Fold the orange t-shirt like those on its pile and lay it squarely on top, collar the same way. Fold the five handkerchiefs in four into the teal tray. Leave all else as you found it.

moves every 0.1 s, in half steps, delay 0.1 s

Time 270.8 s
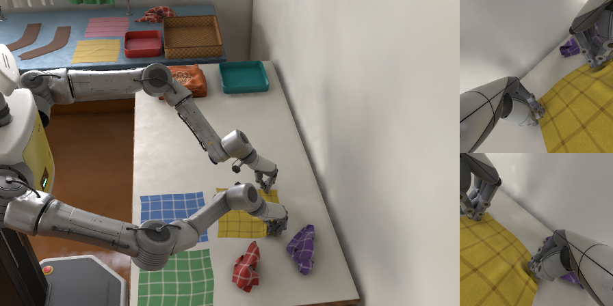C543 R546818499503600501598497520000t519551633i527555636m505541629r489551631e457750431 L542817545503600500400503506000t519448633i527444636m505459629r489449631e444725582

R494476499t505539475 L492476501t506460474
R494478499t505539475 L492480499t506461474
Rt505538475 L494488499t499506501i498502499m501486506r500496500
R498494500t499494502i498500500m501515506r500504500 Li499501499
Rt499493501i499500500 Lt499506501r500496500
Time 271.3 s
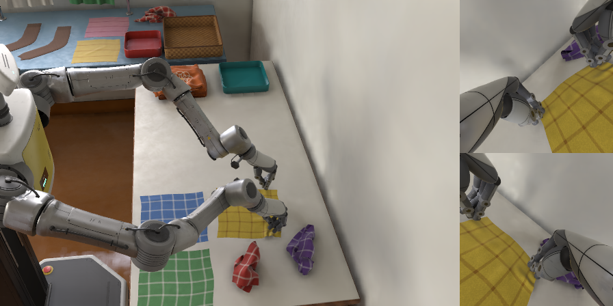C543 R545813499503600501598497520000t519551633i527555636m505540629r489551631e457748428 L541812545503600500400503506000t518450633i526442637m506455631r489447631e444721584

Ri499500500 Lt502490496i498509497m500496502
Rt502507496i499493497m500505502 Lt503484493i497513495m500498501
Rt502512495i498491496m500502501 Lt502492496i497509497m500497502
R498498498t501503499i499496499m500505503 Lt500501500i498504499m500494503
Rt500499500i499498499 Lt499503500i498503499
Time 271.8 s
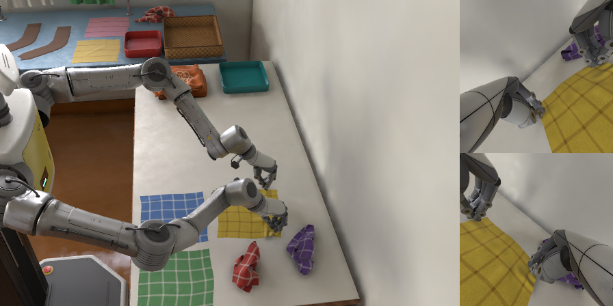C543 R545813499503600501598497520000t519549632i527557636m506549632r489555631e458748429 L541812545503600500400503506000t519450632i526442637m506452632r489445631e444721584

R498498498
Rt500499500m500505503
Ri500499500
Rt500501499
Rt500498499i500503500m500506502r500502500 L498498500t499503500i500501500m500493503r500498500
